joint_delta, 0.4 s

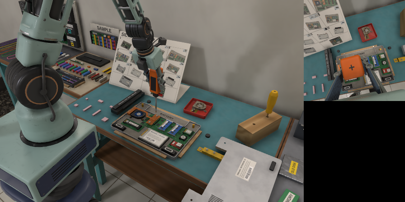R joints 21 23 12 128 -19 10 13, 497 -80 193, 35 -4 -93, -10 -100 1, 41. Torso joints 444. Base. Camera -277 -503 709, 72 41 -56, 49 -87 -2

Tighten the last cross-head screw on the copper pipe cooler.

R492450483582501465510491 B500500500
